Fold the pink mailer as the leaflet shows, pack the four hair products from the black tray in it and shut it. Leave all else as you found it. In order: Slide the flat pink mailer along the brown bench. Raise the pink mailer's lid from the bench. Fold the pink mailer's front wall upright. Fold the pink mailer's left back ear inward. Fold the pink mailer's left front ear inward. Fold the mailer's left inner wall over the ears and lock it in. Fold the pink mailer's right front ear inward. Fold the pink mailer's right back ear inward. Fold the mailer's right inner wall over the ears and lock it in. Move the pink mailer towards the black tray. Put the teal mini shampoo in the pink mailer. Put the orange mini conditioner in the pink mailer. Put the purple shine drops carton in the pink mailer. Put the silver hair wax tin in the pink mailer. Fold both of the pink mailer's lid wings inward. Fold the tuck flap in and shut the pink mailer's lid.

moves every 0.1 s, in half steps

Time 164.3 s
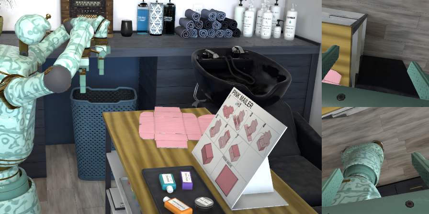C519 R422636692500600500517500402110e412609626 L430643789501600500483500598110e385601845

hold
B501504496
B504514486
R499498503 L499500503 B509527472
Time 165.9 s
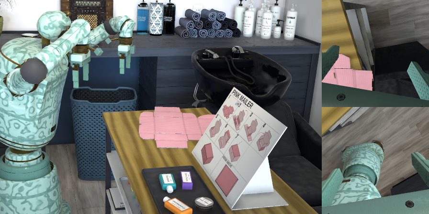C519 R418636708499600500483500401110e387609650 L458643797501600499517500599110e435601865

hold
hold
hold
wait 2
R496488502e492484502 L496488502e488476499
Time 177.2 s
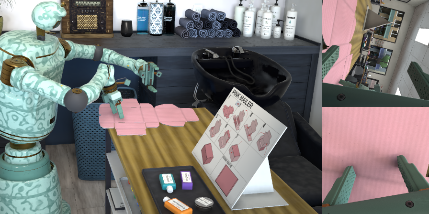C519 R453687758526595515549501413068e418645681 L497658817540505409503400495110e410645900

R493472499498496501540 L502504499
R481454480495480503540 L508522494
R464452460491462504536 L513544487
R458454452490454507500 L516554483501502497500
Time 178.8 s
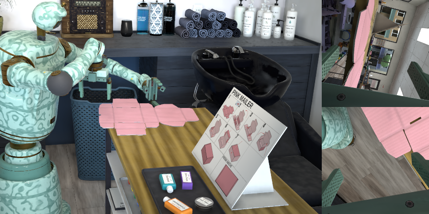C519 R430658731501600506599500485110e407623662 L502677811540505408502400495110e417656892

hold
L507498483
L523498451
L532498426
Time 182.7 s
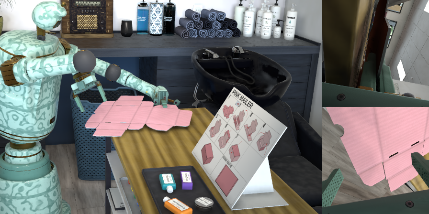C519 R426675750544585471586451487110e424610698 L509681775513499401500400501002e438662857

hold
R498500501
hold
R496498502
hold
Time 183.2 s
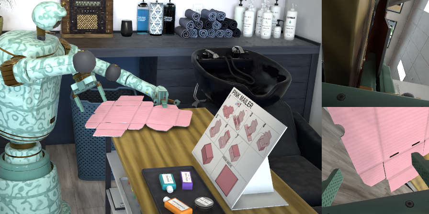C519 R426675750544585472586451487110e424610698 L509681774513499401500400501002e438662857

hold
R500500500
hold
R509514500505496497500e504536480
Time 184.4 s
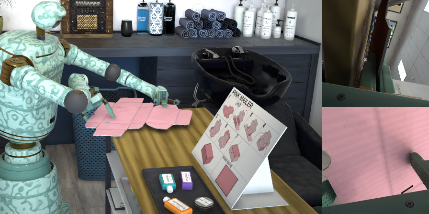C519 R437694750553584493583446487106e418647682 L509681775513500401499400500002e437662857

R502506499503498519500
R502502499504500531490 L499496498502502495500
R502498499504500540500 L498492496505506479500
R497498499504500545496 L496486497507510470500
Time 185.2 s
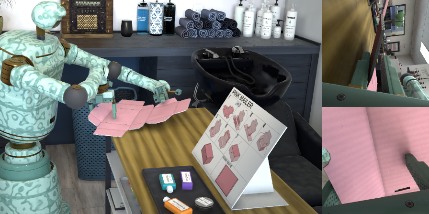C519 R437688750508600499599492485087e418642680 L506674774504504400461408494032e439658858

R504496498507502546500 L476458501507516465500
R505500497506500544494 L473456500507514465515e501470529
R509502496505500542500 L470454502507514465500
R505508497502502526492 L465456502507512465511
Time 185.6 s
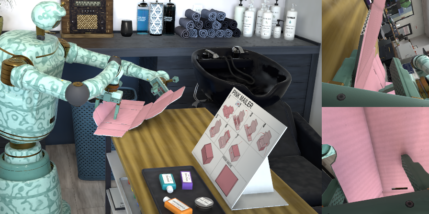C519 R439685750482598504597519486073e420639682 L500665775497510401437423494060e439652864

R504518498496502497500 L461462502507512465500
R496524500496500478500 L457464503506512463512
R497524499496500473500 L454468503506512463500
R497522499497500481500 L453474503507512465511
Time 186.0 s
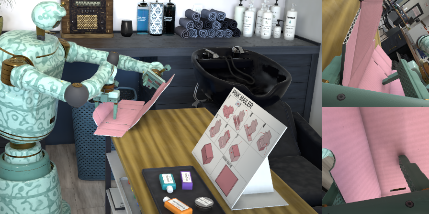C519 R439688750500600500599500485073e419640681 L490657776492517402418444496084e436648872

R497516499499500494500 L451476504507512465500
L450482507507512465511
L448486508505512466500
L446492509505512466509
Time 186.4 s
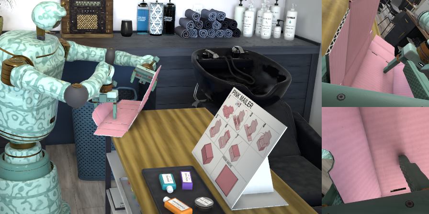C519 R439688750503600500599497485073e419640680 L479654777490525404405468501105e432645879

L446496509506512463500
L448500508506512463506
L451504509507512465500
L451510509507512465500
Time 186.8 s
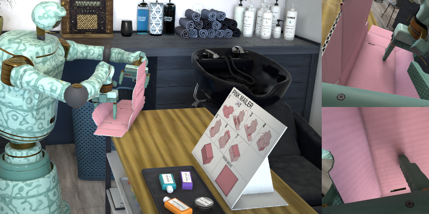C519 R439688750503600500599497485073e419640680 L469654779491532406401492507110e427643886

L452512511507512465500e478486527
L477520521512510479500e487484518
L524532535519506502500e505486497
R497512499 L554542545526502512500
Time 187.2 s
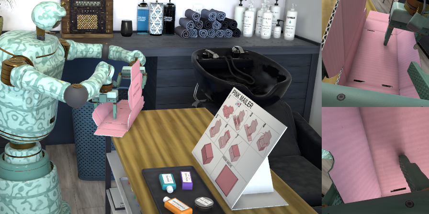C519 R439688750503600500599497485073e419641680 L465659784490542410401506514110e425640889

L558544545529500508500
L554546540532498502500
L549548536532498497500
L544556530534500497500
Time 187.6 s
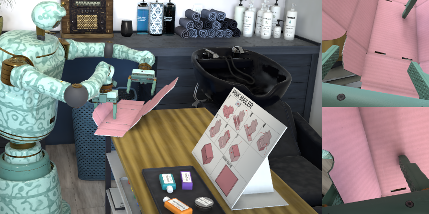C519 R439688750503600500599497485073e419641680 L478671794489563423401500514110e429637885

L535568521534500497500
L522558513525500496500
L510528506512500496500
L503506501
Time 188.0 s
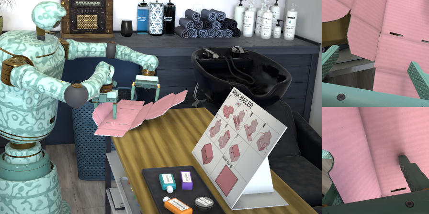C519 R439688750503600500599497485073e419640680 L482680797491574434401500514110e433636881

hold
hold
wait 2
L503500496
hold
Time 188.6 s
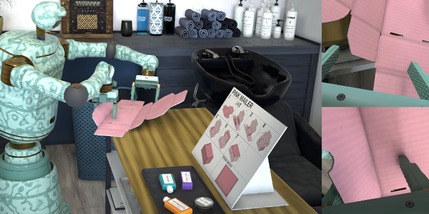C519 R439688750503600500599497485073e419641680 L483680796491574434401500514110e433636881

hold
hold
R497514499 L510502502500500500473
R497516499 L519504506498500501460
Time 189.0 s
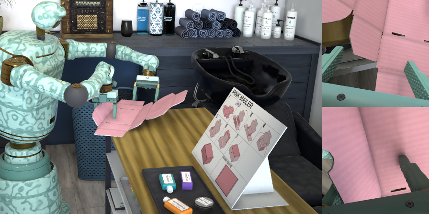C519 R439688750503600500599497485073e419641680 L484680797491574433401500514083e433636880

R497518499 L521506507496500502460
L521506505496500502460
L521506505
L523506506497500499476
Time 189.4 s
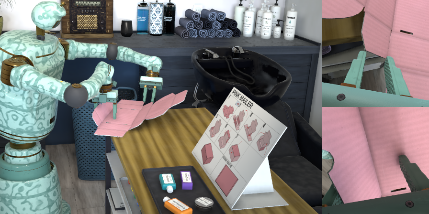C519 R439688750504600500599496485073e419641680 L488682798490572432401500514015e435637878

L523506506496502500500
L521510505496502502495
L514528497
L505544488
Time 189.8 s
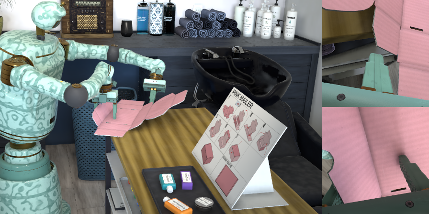C519 R439688750504600500599496485073e419641680 L492686798489571430401500515000e436639875

L496534473
L486510462
L468484471
L452466488
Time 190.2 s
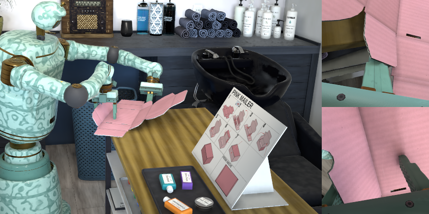C519 R439688750504600500599496485073e419641680 L487686793489571430401500515000e436641874

L440470492500496500500
L437482482500492500500e473486540
L443488466500484500500
L454488452501478502500
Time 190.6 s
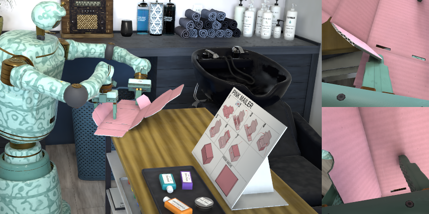C519 R439688750504600500599496485073e419641680 L474682787496571430400500506000e431638882

L472488440499476503500
L487490442498478501500
L485494496498494501500
L473498558500512500500
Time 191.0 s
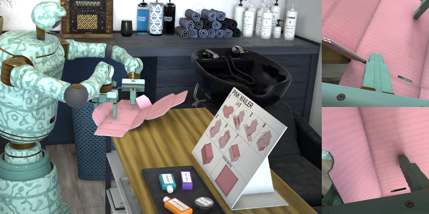C519 R439688750504600500599496485073e419641680 L469680783502571430400500497000e432637882

L464502585500518500500
L459502583499518503500
L446504571499518503500
L433506562500516500500
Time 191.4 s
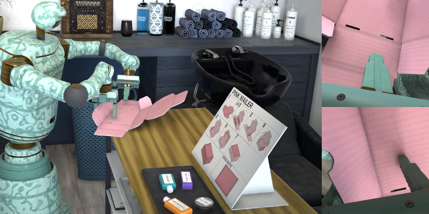C519 R439688750504600500599496485073e419641680 L460681798494571430400500508000e420636895

L426508554500512500500
L424514544501508502500
L424522527501506502500
L428526507
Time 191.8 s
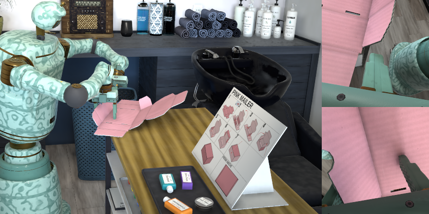C519 R439688750504600500599496485073e419641680 L443684807490571430401501514000e406635904

L457518477
L494508452
L530496456e551506472
L555486471e548498472
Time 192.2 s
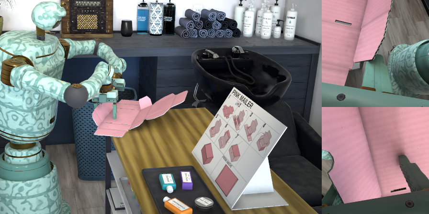C519 R439688750504600500599496485073e419641680 L442685800490571430401500515000e411636901

L563484473500502500500
L560488468501504502500
L553490458500506500500
L543492447500508500500
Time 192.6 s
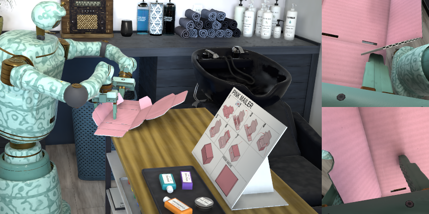C519 R439688750504600500599496485073e419641680 L452682793487571431402500518000e422637893

L523494439500508500500
L508496445499506498500
L515496495497500499500
L533494548496492500500
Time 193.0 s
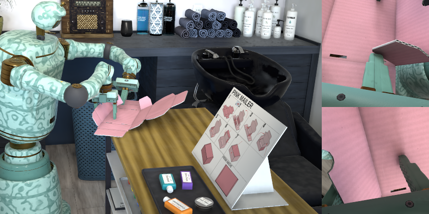C519 R439688750504600500599496485073e419641680 L457681786485570431402500522000e429638885

L540494576495488503500
L538494573496488502500
L523498542
L509500513
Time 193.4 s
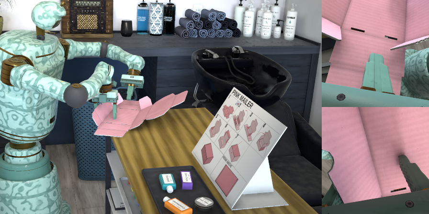C519 R439688750504600500599496485073e419641680 L464680799489569428401500515000e422638892

L503500501500500500500
hold
L503502505
L514506542496500500500
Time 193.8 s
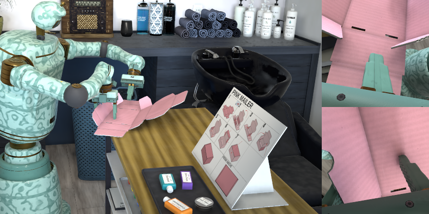C519 R439688750504600500599496485073e419641680 L464680800489568428401500515000e422638893

L529510581494500501500
L534514599494500501500
L531518594492500502500e476496519
L520544559489500501500
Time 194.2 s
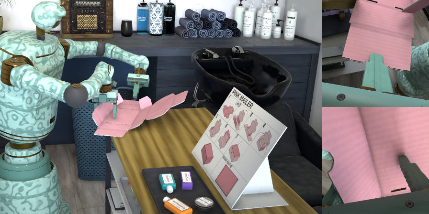C519 R439688750504600500599496485073e419641680 L471684821489563423401500515000e415637898

L511564517489500501530
L514538475492500502500
L523492448496500504540
L529450441498502510500
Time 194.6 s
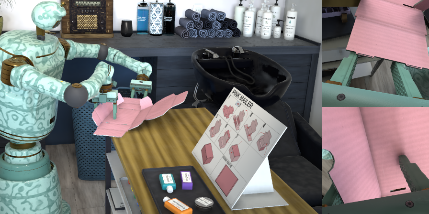C519 R440688749504600500599496484073e419640680 L474688815486558420401498515053e419642894

L531428440499504516529
L540438440498504523500
L547464437499504530527
L556488423498504532500
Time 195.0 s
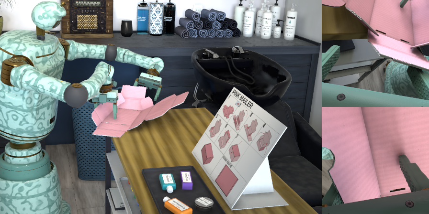C519 R440688749504600499599496484073e419640680 L483676801472554420404479520109e432640881

L554500415497506530500
L534500412491510522500
L511498414487512509500
L491488446484506490500
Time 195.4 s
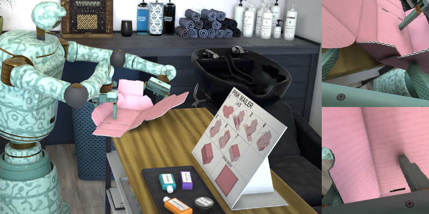C519 R440688749504600500599496484073e419640680 L488676783459544420409470530109e444642856

L477476485486498476500e480498559
L468466503487492469500
L463464503486492467500
L459466503485490470500
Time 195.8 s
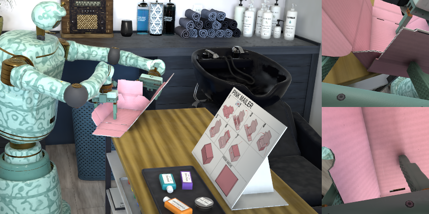C519 R440688749504600500599496484073e419640680 L482669784472543414404492527109e438642871

L456470502487490473500
L470480499492494484500
L490492498
hold
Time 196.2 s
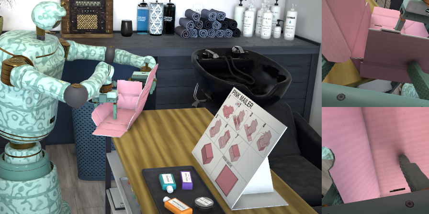C519 R440688749504600500599496484073e419640680 L476665784482541411403506523109e432642881

hold
R500516500 L492498497495498498500
R506516499500500509488 L482494495489494496500
R513516498502502508500 L479494497489492496500
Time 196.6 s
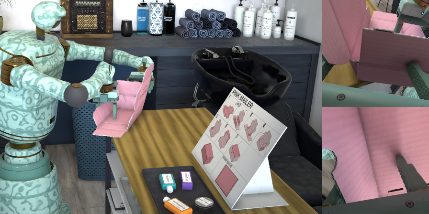C519 R441688749504600499599496483061e419640680 L474664784485537408402509519109e430644883

R513518498502502508484 L480498501489492496500
R516518496501502506500 L481498503490492498500
R514518497501502506488 L482498500493492499500
R513518498501502506500 L489492487493492499500
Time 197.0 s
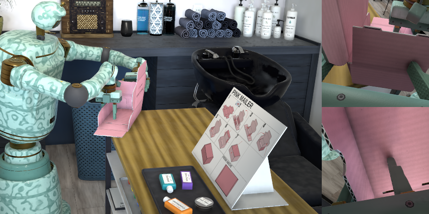C519 R444688749503600500598497482038e419640680 L469663784492531405401512512109e425645888

L493488477496494500500
L495498471496496500500
L494510470493496499500
L494522474493492499500
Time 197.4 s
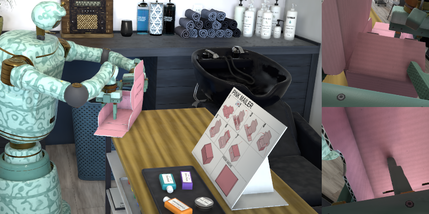C519 R444688749503600500598497482038e419640680 L469663780496528404401513508109e424647888

L497530481496488502500
L512528492501482511500
L527524500506476517500
L535520503509472518500
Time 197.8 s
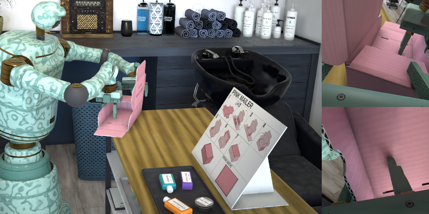C519 R444688749503600500598497482038e419640681 L470667778506528404400506496109e424648888

L535518503512470516500
L529514505516468510500
L524512508521468505500
L515510508518472505500
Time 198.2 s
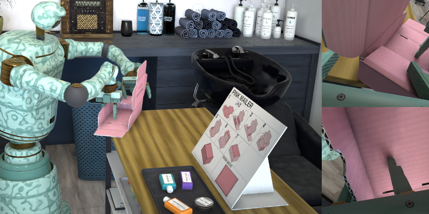C519 R444688749503600500598497482038e419640681 L476669779525539411404499473109e426637889

L506508508516478505500
L500506509516480505500e507454492
L500506509517474507500e503490496
L502508508518470509496
